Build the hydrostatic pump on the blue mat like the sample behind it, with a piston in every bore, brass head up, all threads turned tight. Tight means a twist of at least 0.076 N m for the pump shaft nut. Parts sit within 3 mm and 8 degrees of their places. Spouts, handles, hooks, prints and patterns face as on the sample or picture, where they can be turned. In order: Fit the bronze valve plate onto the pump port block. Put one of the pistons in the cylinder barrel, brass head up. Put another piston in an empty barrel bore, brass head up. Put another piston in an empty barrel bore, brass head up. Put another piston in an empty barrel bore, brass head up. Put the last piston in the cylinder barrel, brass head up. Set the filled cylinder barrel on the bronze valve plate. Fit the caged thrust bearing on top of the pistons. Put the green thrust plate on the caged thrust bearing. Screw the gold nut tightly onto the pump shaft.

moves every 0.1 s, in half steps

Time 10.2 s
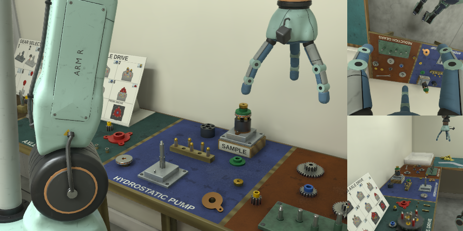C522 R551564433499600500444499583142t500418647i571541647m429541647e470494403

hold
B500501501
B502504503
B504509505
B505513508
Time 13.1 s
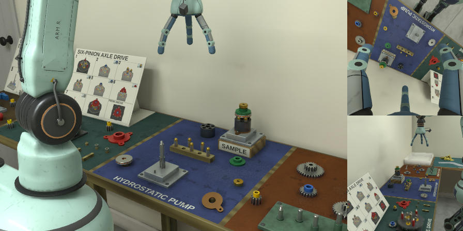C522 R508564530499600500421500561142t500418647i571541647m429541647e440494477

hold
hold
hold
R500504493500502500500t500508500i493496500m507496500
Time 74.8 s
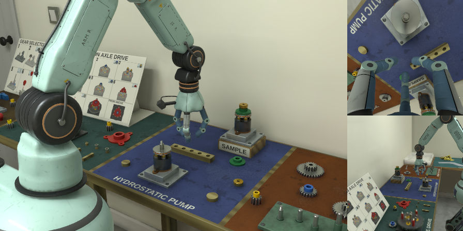C522 R511636532499600500525500597031t500476645i519511645m480512644e463507496

R591538523499504498500t500506498i493496498m507496498
R591538523t500496501i505503502m495502502
R592540525502504499500t500496502
R589540524
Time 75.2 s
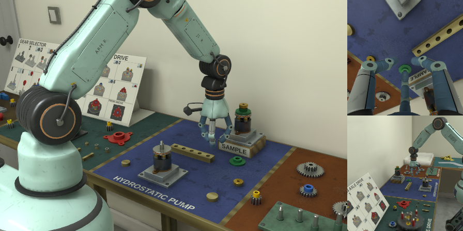C522 R531645537499600500528501596036t500473646i522512646m477513646e477519502

R586544524501502497500i503502501m498502501
R575544521501502497500
R562542516
R538536510502502499500
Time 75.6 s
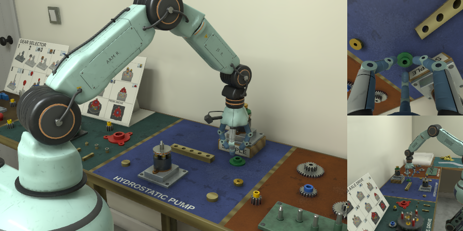C522 R546654541499600500529500596039t500472647i524514647m476514646e489534506

R519528506
R507514503
hold
hold
hold
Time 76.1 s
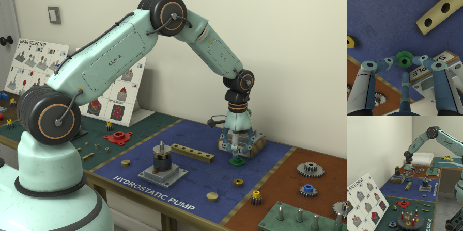C522 R547657542500600500529500596039t500472647i524514647m476514646e491537507

hold
R503512501
R506526501t500505500i496498500m504498500
R506532501
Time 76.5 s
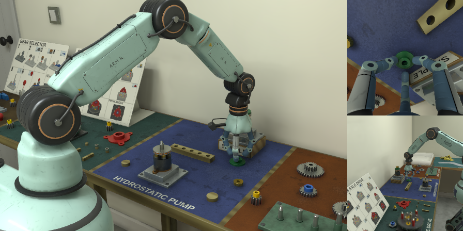C522 R548661542500600500529500596035t500475647i522513647m478513646e492540507

R502528499t500506500i496497500m504497500
R500516500t500506500i496497500m504497500
Rt500505500i496497500m504497500
Rt500505500i499500500m500499500
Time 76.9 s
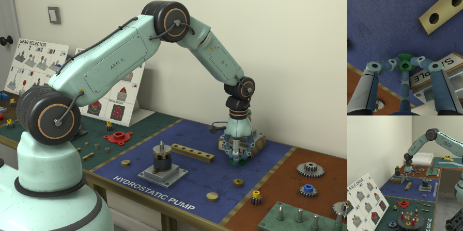C522 R548663542500600500529500596027t500480647i519511647m481511647e493542508

Rt500503499i495497498m505497498
R499504498t500508496i489493494m511493494
R497494499t500512494i483489491m518489491
R492478498t500512494m517490491
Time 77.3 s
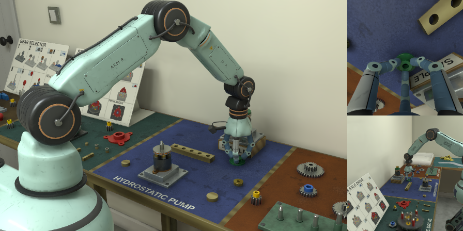C522 R548662542500600500529500596024t500481646i518510646m482511646e493541508

R475462495
R456452489
R434448482
R420448479
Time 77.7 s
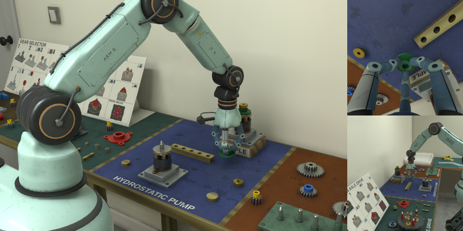C522 R537651539500600501529499596024t500481646i518510646m482511646e486529505

R415448478
R415450478
R414454476
R414454476
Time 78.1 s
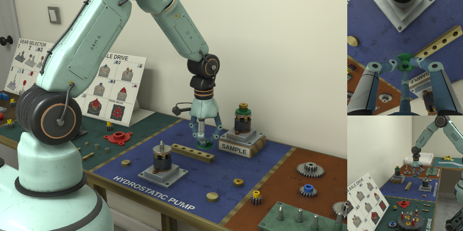C522 R518641534501600501529499596024t500481646i518510646m482511646e472514500

R412456478
R415458478
R418462479
R419464478
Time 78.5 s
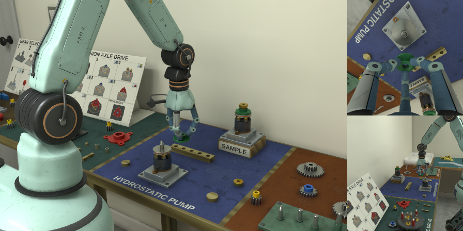C522 R499632529501600500529499596024t500481646i518510646m482511646e458503493

R426472480
R433478483
R451492488i484492492
R471504493
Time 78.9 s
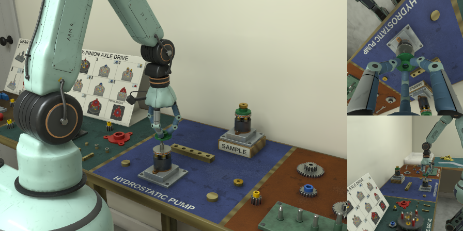C522 R486628525501600500529500596024t500481646i518510646m482511646e448498486

R489506498
hold
hold
hold
hold
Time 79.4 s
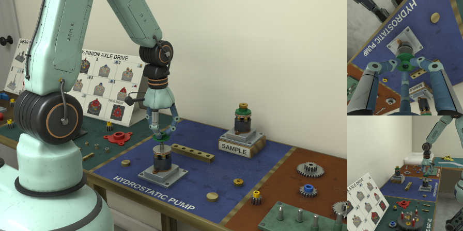C522 R485629525500600500529500596024t500482646i518510646m482511646e447498487

R497508499
R496518498
R496522498
R499522498
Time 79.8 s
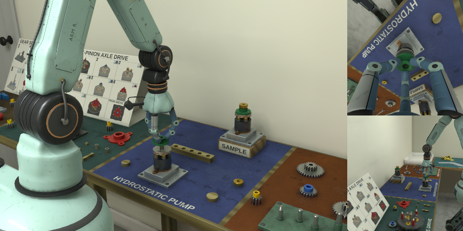C522 R485633525500600500529500596024t500482646i517510646m482511646e449499488

R500522500
R500522500
R497522499
R497518499
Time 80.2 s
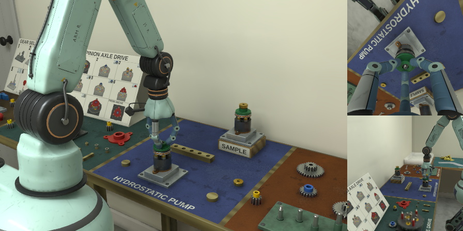C522 R485637525500600500529500596024t500482646i517511646m481511646e452501491

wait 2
R497502499
hold
Rt500508496i489493494m514494494
Rt500503499i496498499m505498499
Rt500499500i501501500m499500500
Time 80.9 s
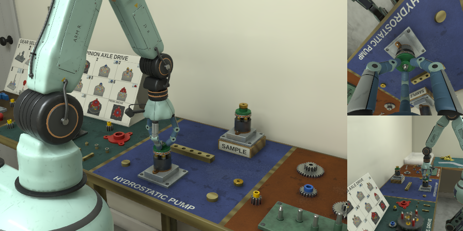C522 R485638525500600500529500596025t500481646i517511646m480511647e453501492

Rt500497500i503502500m497502500
Rt500495500i504502500m496502500
Rt500492500i506502500m495503500
Rt500491500i507502500m495503500
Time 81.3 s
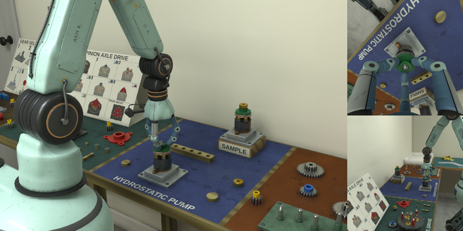C522 R485638525500600500529500596035t500475646i521513646m477513646e452501492

Rt500492501i507502501m496503501
R500500500t500498501m496503501
R500488500t500501501i502501501
R502474499t500501500m499501500
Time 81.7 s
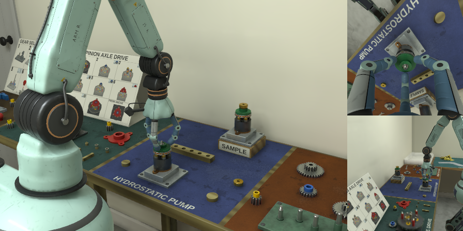C522 R485636525500600500529500596044t500471647i526515647m473516647e452501491

R508460497t500504498i494497498m506496498
R518458495t500502500i497499500m504498500
R543476488t500505499i495497498m505497499
R567502478t500509497i490494496m509495496
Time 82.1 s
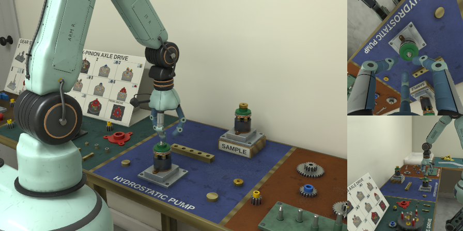C522 R491630523500600500529500596034t500475646i522513646m478513646e450498487

R584524474t500499500i501500500m499500500
R590536472i503502502
R592540471t500494502m495503503
R590542472
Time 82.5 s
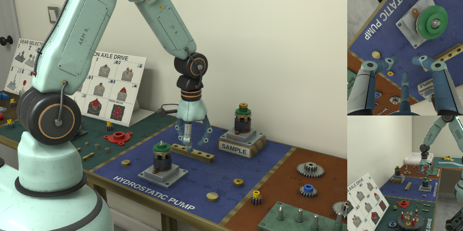C522 R511638517499600500529500596037t500473646i523513647m477513646e463505490

R588544474
R590544472
R590544472
R586546473
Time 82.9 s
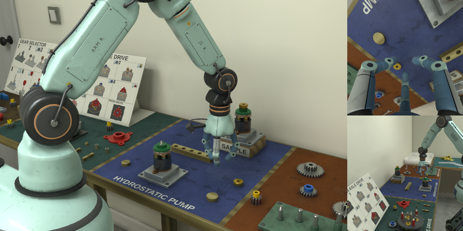C522 R531648511499600500529500596037t500473646i523513647m476514647e479515491

R575546478
R563546482
R537536490
R518528495
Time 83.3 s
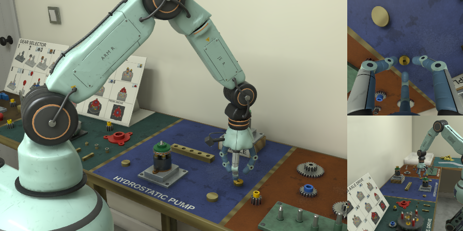C522 R542657507499600500529500596037t500473646i523513647m476514647e490525491

R506514498499500498500
hold
hold
hold
hold
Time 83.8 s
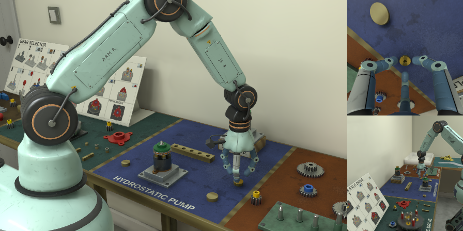C522 R543658507500600500529500596037t500473646i523513647m476514647e491526491

R501514502
R501526502t500504500i495497500m505497500
R501530502
R500526500t500504500m505497500
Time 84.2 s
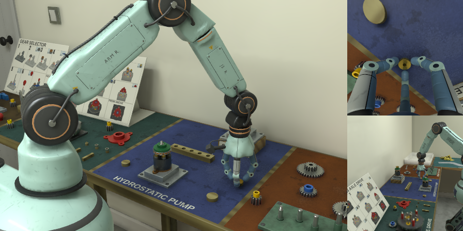C522 R543663508500600500529500596030t500476646i519511647m480511647e493529492

R500516500t500504501i495497500m505497500
Rt500504500i495497500m505497500
Rt500501499i499499499m502499499
Rt500505497i493496496m508496496
R500500500t500510495i487493492m514492492
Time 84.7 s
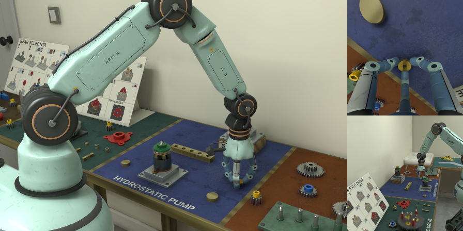C522 R543664508500600500529500596026t500478646i518510647m482510647e494531492

R498488501500498500500t500514494i483491491m517490490
R494472502500492500500
R474458508500474500500i485492492m516491491
R454450514500456500500
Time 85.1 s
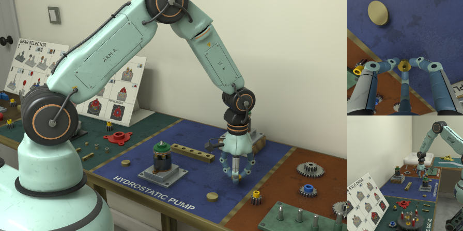C522 R540659508500600500520500598023t500479646i516509646m483510646e490526492

R440448519500442500500
R436452519500434500500
R436458519498432501500
R439460520498432501500
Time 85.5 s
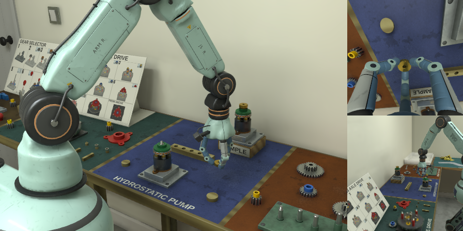C522 R527648512500600500473500596023t500479646i516509646m483510646e479515492

R440462519500430500500
R442464518500432500500
R440466519498430501500
R442468518498432501500
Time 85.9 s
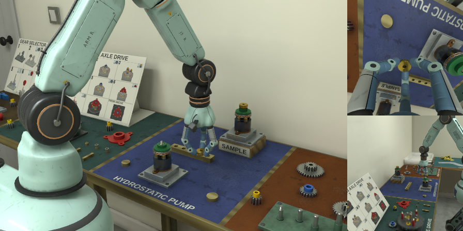C522 R514640517501600500428500569023t500479646i516509646m483510646e467507491

R442468518498432501500
R439466520498432501500i485491492m515490491
R434466521501432502500
R431468523501432502500
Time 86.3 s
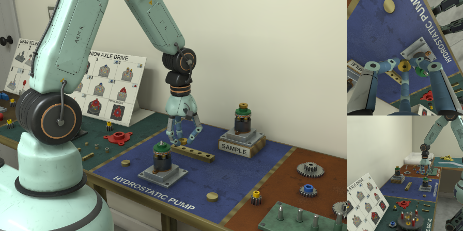C522 R500633521500600500403500523023t500479646i516509646m483510646e456501489

R431476523500438500500
R434484521498448501500
R454498514499464503500
R474512508501478502500
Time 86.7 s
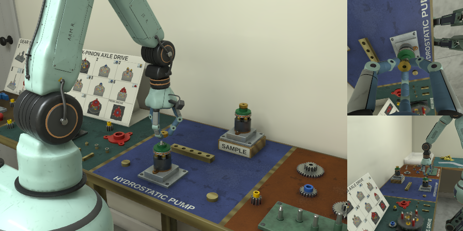C522 R486629525500600500401500483023t500479646i516509646m483510646e448498487

R491512504
hold
hold
hold
hold
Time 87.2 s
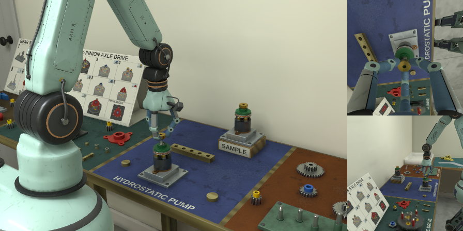C522 R485631526500600500402500480023t500479646i516509646m483510646e448498488

R502508499
R502516499
R502516499
R502514499
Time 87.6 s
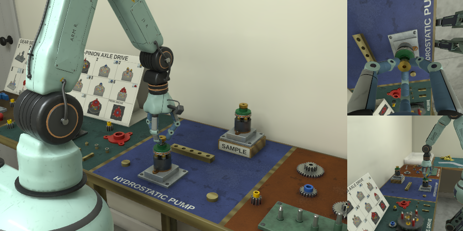C522 R485634525500600500402500480023t500479646i516509646m483510646e450499489

hold
R500502500
hold
hold
R500502500500514500500
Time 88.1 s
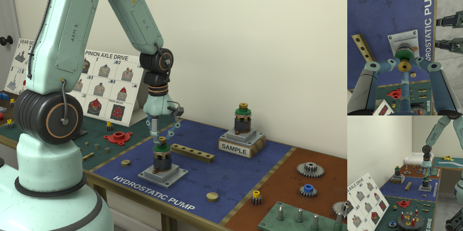C522 R485634525500600500402500480023t500479646i516509646m483510646e451500490

R500502500500530500500
R500502500500552500500m515489492
R500502500500572500500
R500502500501588502500
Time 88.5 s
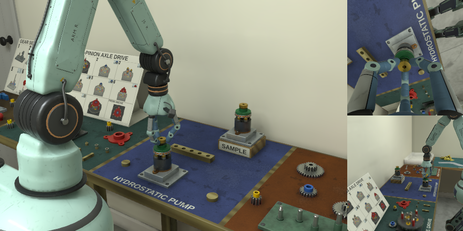C522 R485634525500600500401500516023t500479646i516509646m483509646e451500490

R500502500501600502500
R502502499500604500500
R502502499500604500500
R500502500501604502500
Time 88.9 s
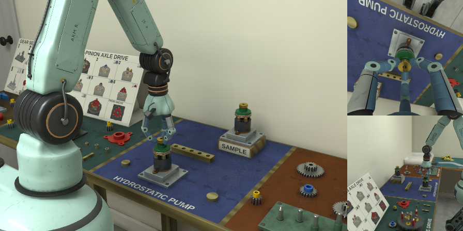C522 R485634525500600500441500580023t500479646i516510646m482510646e451500490

R501502497501604502500
R501502497501606502500i487490493
R499502498500606500500
R499502498500606500500
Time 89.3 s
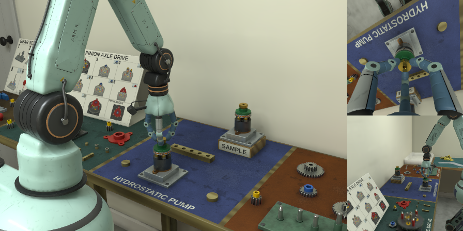C522 R485634526500600500515500599023t500480646i516510646m483510646e451500490

R499502498501606502500
R499502498501606502500
R498502497501604502500
R498502497501604502500
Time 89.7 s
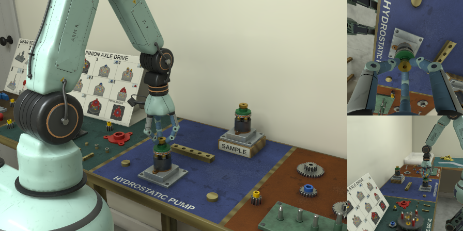C522 R486635526500600500581500559023t500480646i516510646m483510646e451500490

R498502497501606502500
R498502497501604502500
R496502498501606502500i485490492
R497502499500606500500
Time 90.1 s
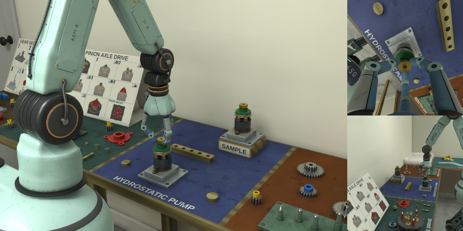C522 R486635525500600501599500483023t500480646i517509646m483510646e451500490

R497502499498604501500
R497502499501606502500
R497502499501606502500
R497502499501606502500
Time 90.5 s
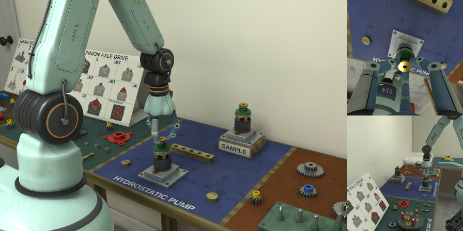C522 R486635525500600500557500418023t500480646i517509646m483510646e451500490

R497502499500602500500
R497502499500594500500
R497502499500582500500
R498502501500562500500
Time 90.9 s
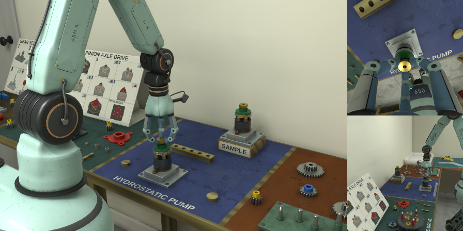C522 R486635525500600500492500400023t500479646i517509646m484510646e451500490

R498502501500542500500i484492492m514488492
R498502501500520500500
R498502501500508500500
hold
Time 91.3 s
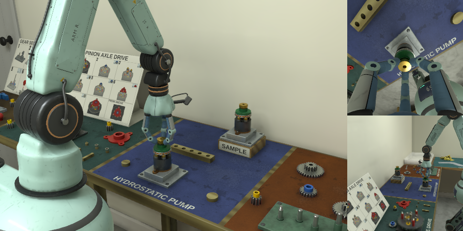C522 R486635525500600500472500404023t500479646i517509646m483510646e451500490

hold
Rt500510496i488493494m511491494
R499502503500496500500t500503498i496498498m504497498
R499504503500484500500t500499500i501501500m499500500
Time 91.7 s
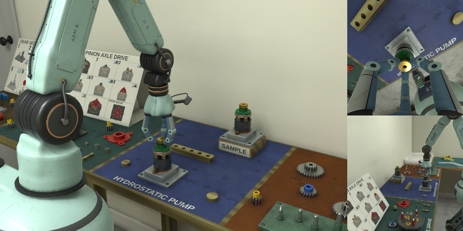C522 R486635525500600500475500403025t500479646i517510646m483510646e451500490

R499506503500470500500t500497500i503501500m497501500
R499504503500450500500t500496500i503501500m497501500
R500502500500430500500t500497500m498501500
R500500500500412500500t500499500
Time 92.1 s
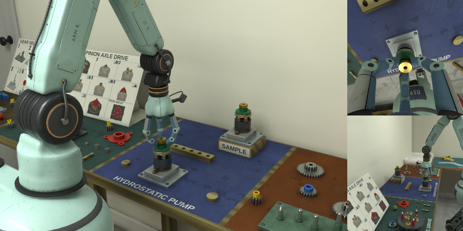C522 R485635525500600500518500402031t500475646i520512646m480511647e451500491

R500500500500400500500t500501500i501501500m498501500
R500500500500396500500t500500501
R500500500500396500500i501501500
R500500500499396498500m499501500
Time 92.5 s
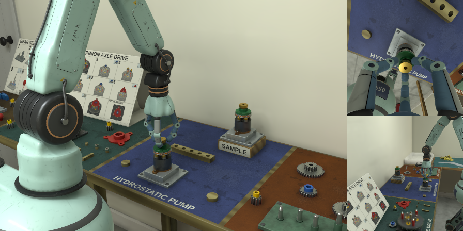C522 R485635525500600500582500443033t500475647i521512647m478512647e451500491

R500500500499398498500
R500500500500396500500i501500500
R500500500500396500500
R500500500499398498500
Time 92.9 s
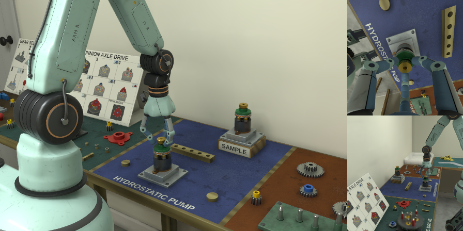C522 R485635525500600500598500519034t500475647i522512647m478513647e451500490

R500500500497398499500
R500500500498396501500
R500500500500398500500
R500500500500398500500
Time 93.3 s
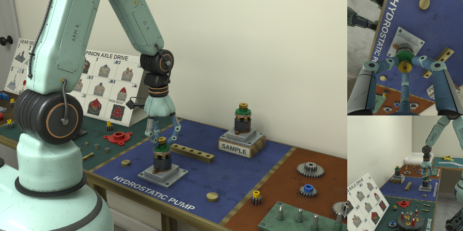C522 R485635525500600500556500583035t500475647i522512647m478513647e451500490

R500500500499398498500
R500500500499398498500
R500500500500398500500
R500500500500396500500
